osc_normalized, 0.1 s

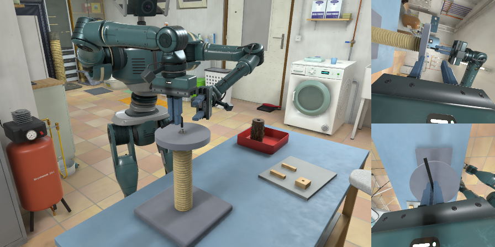R 602 -146 331, 0 1 -100, -87 -49 -1, 5. L 505 -19 306, 65 -76 1, -1 0 100, 42. Base. Camera 1215 -468 587, -81 46 -36, 50 86 -1

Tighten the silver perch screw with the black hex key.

[-0.002, -0.002, -0.002, 0.001, -0.004, 0.014, 1.00, 0.053, -0.068, -0.057, 0.000, 0.000, 0.000, 0.24, 0.000, 0.000, 0.000]
